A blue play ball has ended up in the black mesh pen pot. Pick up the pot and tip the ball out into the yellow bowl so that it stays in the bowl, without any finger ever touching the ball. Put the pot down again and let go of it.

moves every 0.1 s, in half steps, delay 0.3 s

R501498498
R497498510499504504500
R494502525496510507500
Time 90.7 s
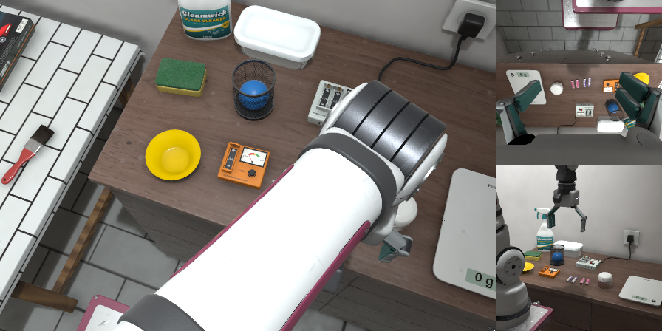C567 R520635284499600500406499534120e466552219

R492506546492518512500
R491510562490524518500
R488514572489526520500
R488516576489528522500
R490518572489530522500
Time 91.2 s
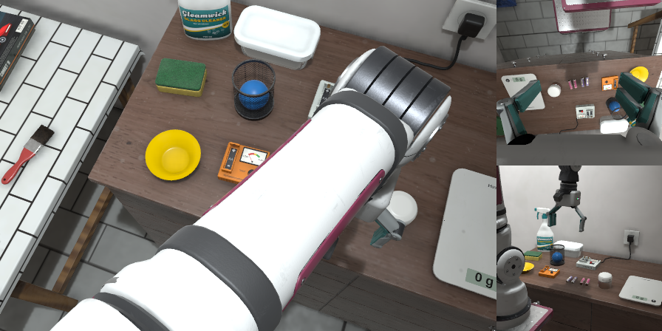C567 R519636291492600496410495544120e471550226

R490520572489530522500
R490522572489528520500
R490524572489528520500
R490526572489530522500
R490528572489530522500
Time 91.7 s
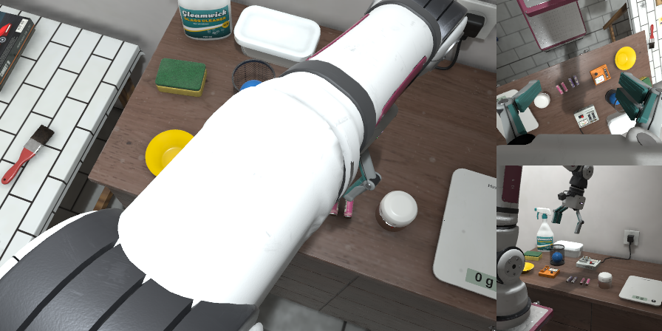C567 R516641310472596490426486565120e486552250

R490530570489530522500
R491530568491530520500
R489530566491528520500
R489532568489530522500
R489534566489530522500
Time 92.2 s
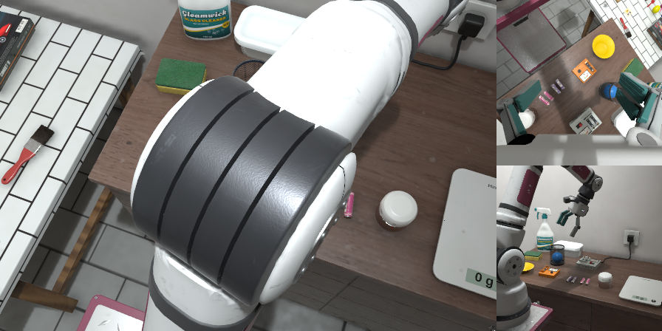C567 R513650332449585489452483586120e499560271

R489538566489530522500
R489538566489530520500
R488540563491530520500
R484542562491530520500
R485544560489530522500
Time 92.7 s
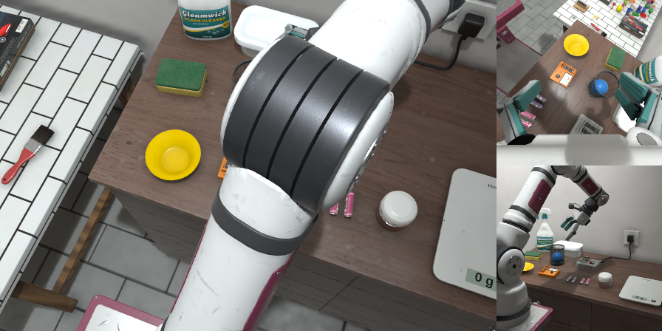C567 R510660351431573496481487597120e509573288

R484540550490528518500
R485538539493524515500
R487528527496518511500
R490520518497514510500
R493508508498508506500
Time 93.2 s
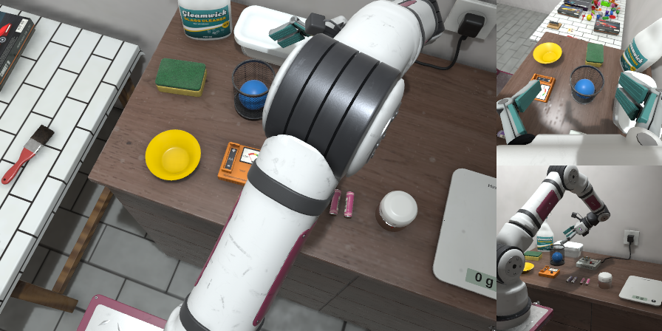C567 R506672367420559508508497600120e516587300

hold
hold
hold
hold
hold
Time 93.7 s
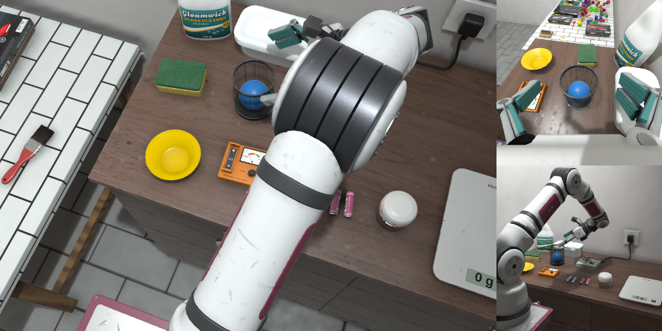C567 R505676371417554514516500599120e518592302

R499494497
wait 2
R499496497
hold
R499498497
R490516499
R479536502
R470554503501502498500
R465562504501502498486
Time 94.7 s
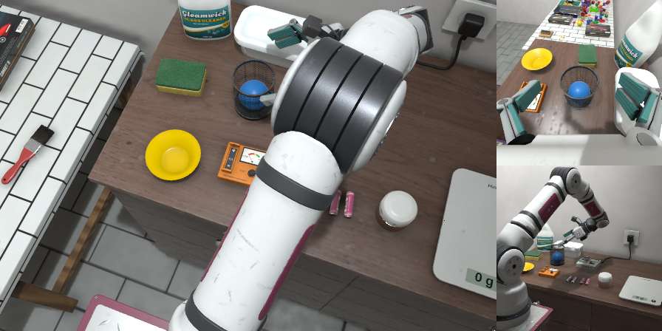C567 R504676371417554514516500599120e518592302

R468556502
R474542502
R485526501
R489516501
R494504498
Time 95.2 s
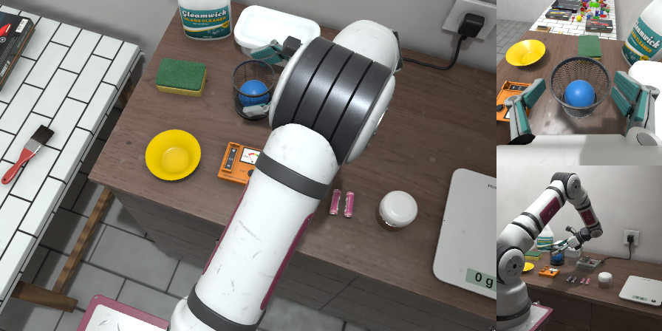C567 R497691372417555514517500599105e517597307

hold
R501496498
R501496498500500500460
R501498498500500500460
R501498498500500500460
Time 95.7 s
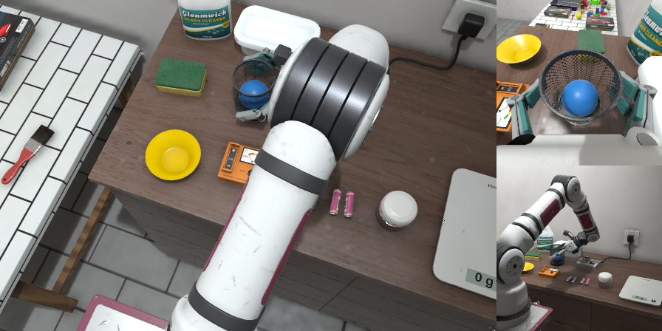C567 R494695373418555515517500598106e517600309

R500496500500500500471
hold
hold
R499496497
hold
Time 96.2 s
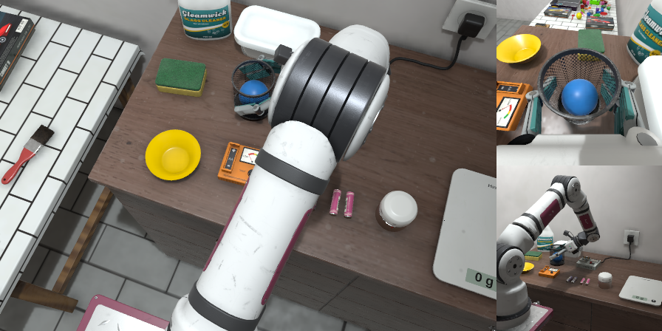C567 R494695373418555514517500598077e517600309

hold
R499474497
R499452496501498498500
R496438492502492488500
R495438490503486478500
R492440487503482472500
R489448482501482471500
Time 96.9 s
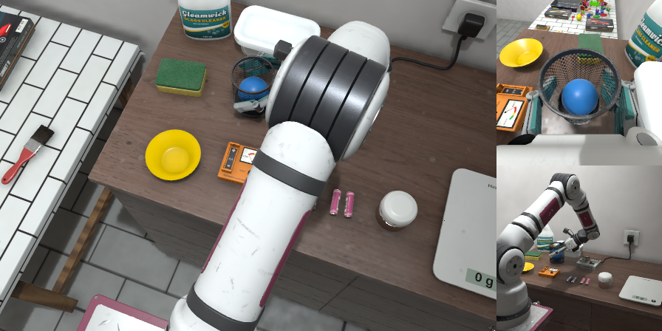C567 R494691372418555514517500599077e516597307

R483454476502480469500
R482460471503480470500
R477468465503480470500
R477476461502480469500
R473486460502480469500
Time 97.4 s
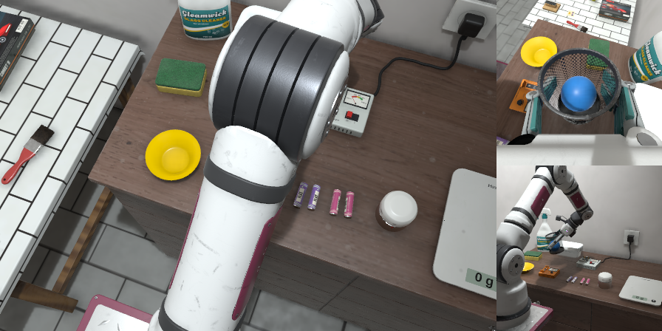C567 R492677368433574504501495600077e503581300

R472494457503480470500
R472500457503482470500
R473504460501482471500
R477506465502484475500
R482506471502486480500
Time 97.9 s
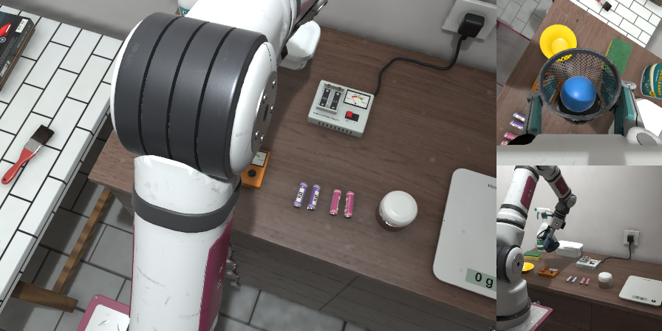C567 R485673359454589496483495598077e489569291

R486502479501490484500
R490500486499494489500
R496498492
R499498496501498498500
hold
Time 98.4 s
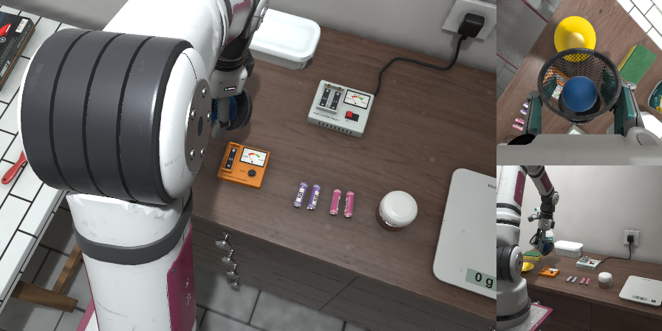C567 R479676349478597493467499594077e479564284

hold
R501500498504500489500
R503506499509500478500
R503512497512500470500
R501516496513500466500
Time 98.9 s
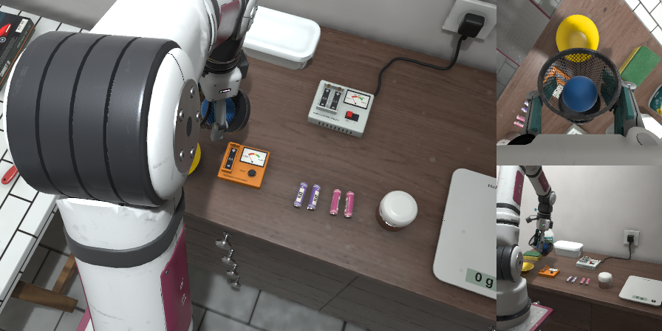C567 R478676349481598493465500594077e478564284

R501518496514500463500
R499520496514500463500
R497522495514500463500
R496524494514500463500
R494524494513500464500
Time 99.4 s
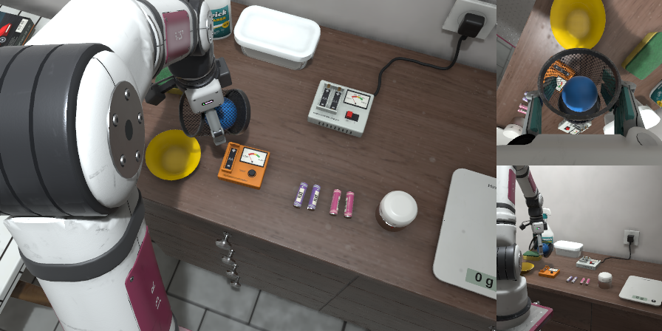C567 R479681348508600503466500594077e468562281

R493522496513500464500
R492514498512498468500
R493504496511498472500
R495496496509500478500
R495492496507500483500
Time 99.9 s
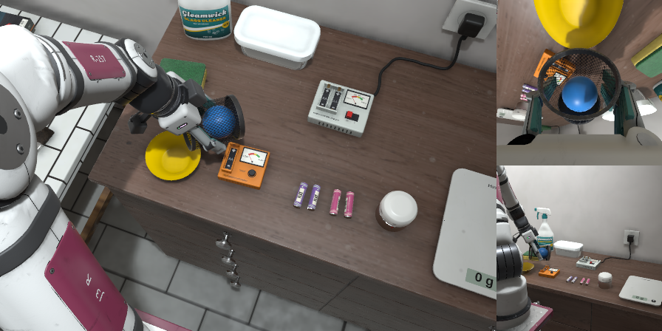C567 R479688347538592513466500594077e446567281

R497490495504500487500
R497490495504500489500
R497492497503500490500
R497494497503500490500
R499494497504500493500
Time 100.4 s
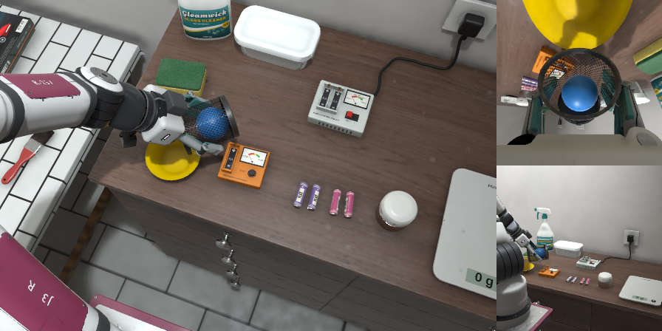C567 R477689347557580521465500594077e429574278

R501494498504500495500
hold
hold
hold
hold
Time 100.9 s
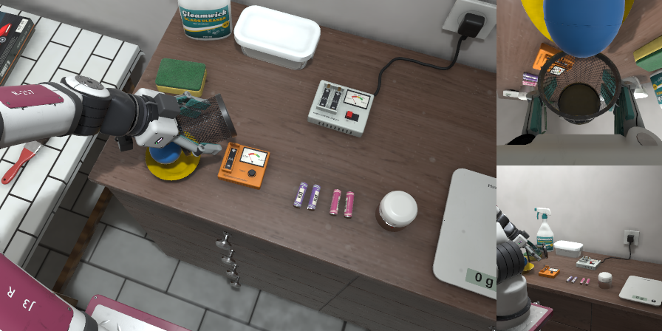C567 R476688346562575523465500594077e423577276

hold
hold
hold
hold
hold
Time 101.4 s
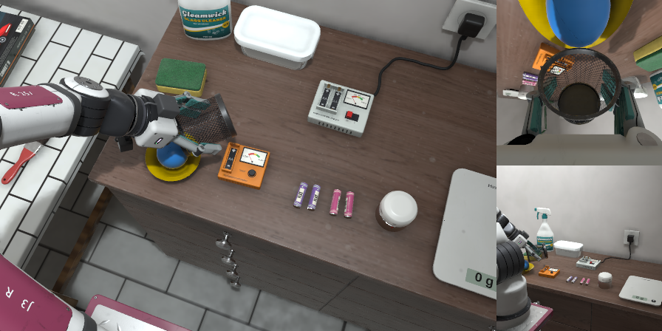C567 R476688347563574523465500594077e422577276

hold
R503484499499502510500
R504474499498506520500
R510466503497508528500
R513462506497508535500
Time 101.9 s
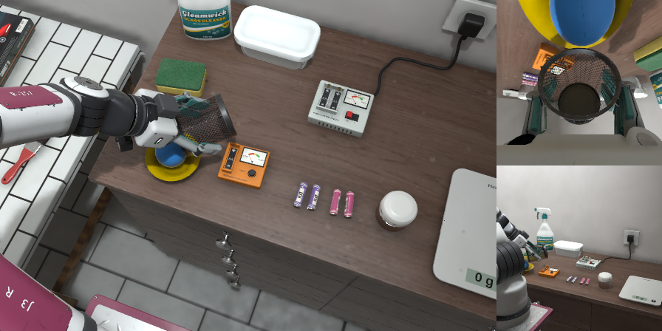C567 R476688347563574523465500594077e422577276

R516460509497508537500
R517460514497508537500
R516464516497508537500
R519466519496508539500
R521472521496508539500
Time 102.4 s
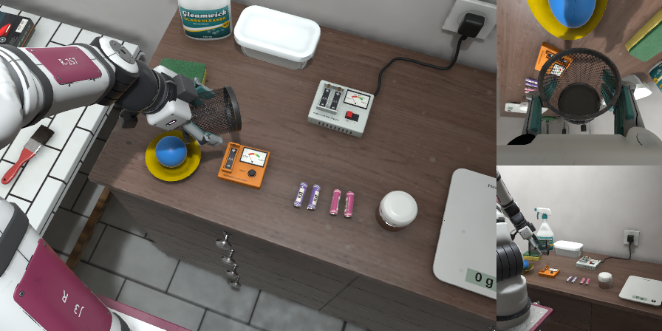C567 R478680348542589518472494596077e446564275

R520476523496508539500
R520480523499510537500
R521486526499510537500
R521492526496508539500
R521496526496508539500
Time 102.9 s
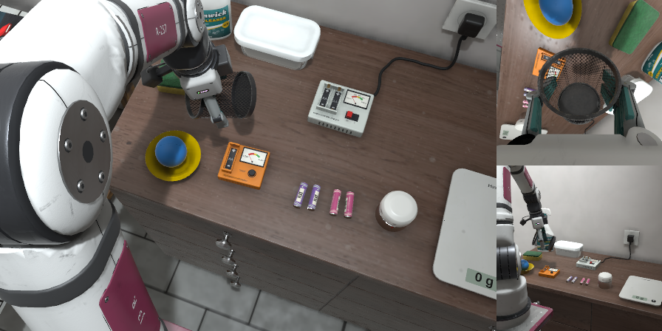C567 R483673354510599512482490598077e466560277

R521502528497508537500
R519508525497508537500
R517514524499508537500
R516520522499510537500
R516526522497510537500
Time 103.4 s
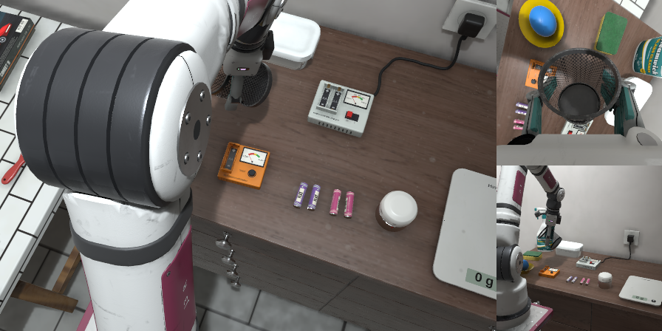C567 R488671362476597510494489599077e481565286

R513528519497508537500
R510532516497508537500
R509536511497508537500
R508538509497508537500
R506540508497510537500
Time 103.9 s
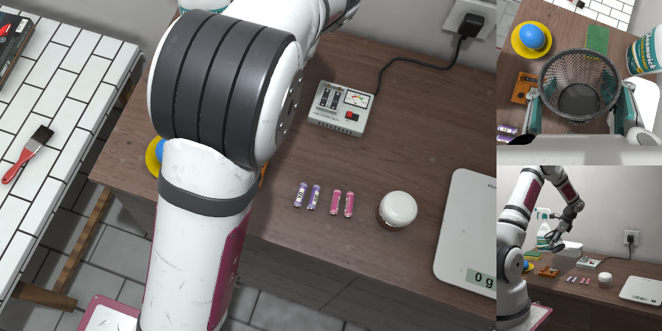C567 R492677369445583510506491599077e496576297

R503538505498508533500e548562528
R501536503500506527500
R500532500500504515500
R501526498498502506500
R499516497
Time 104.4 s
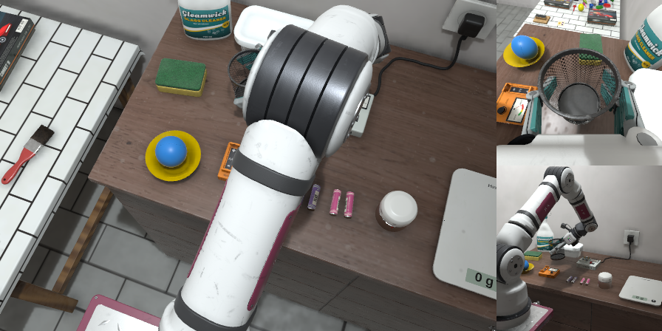C567 R494688372421560513515498599077e512593306

R501508498
R498502499
hold
R499498497
hold
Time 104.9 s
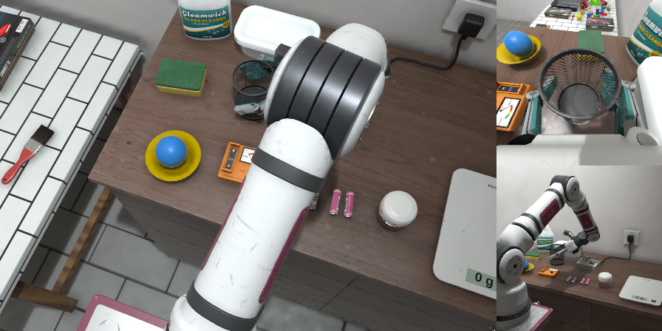C567 R495695373417554514517500599077e516600309

R499498497500500500529
hold
hold
hold
R503492497
R516476497
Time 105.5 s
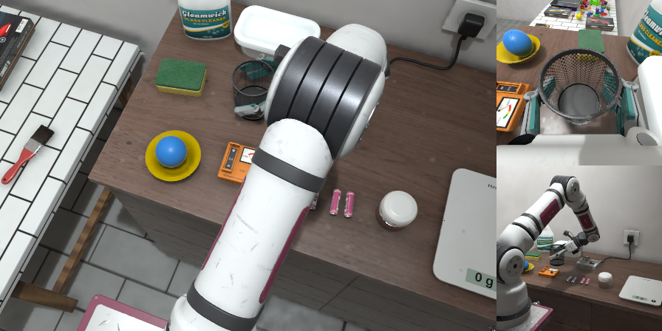C567 R494696373417554515517500599081e516600309

R529456495
R543432491
R552416489
R554406490
R547406492
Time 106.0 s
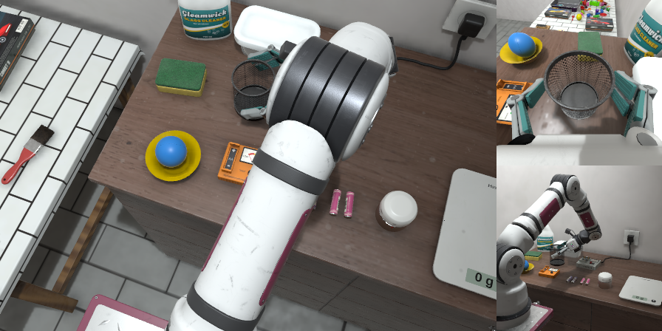C567 R498691372417555514517500599106e517598308

R534422492
R518442495
R508468496
R503488499
hold
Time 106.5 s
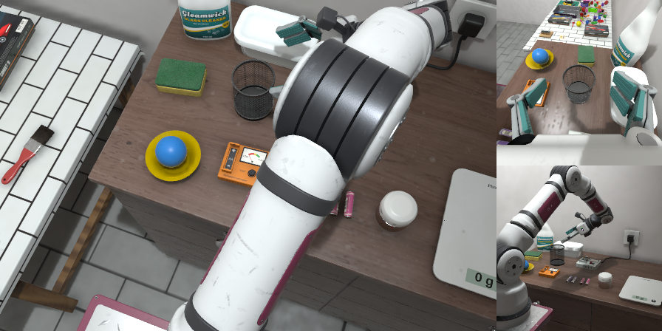C567 R510669370418555515517500599106e518589300

hold
hold
R499496497
hold
hold
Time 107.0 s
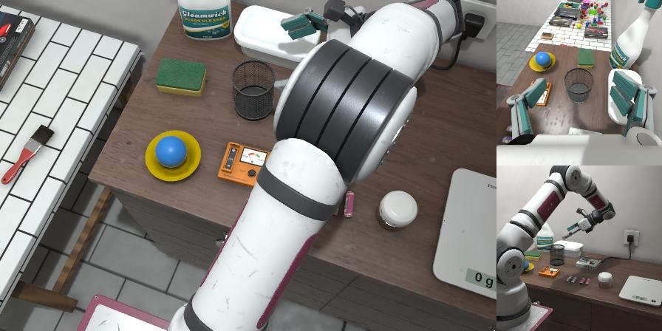C567 R511665370417555514517500599106e518588299

hold
hold
hold
hold
hold
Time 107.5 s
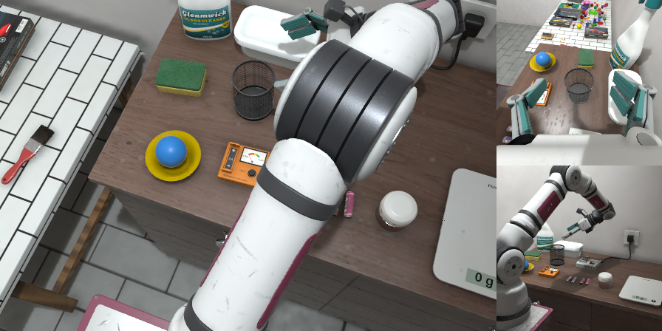C567 R511665370417555514517500599106e518588299

done
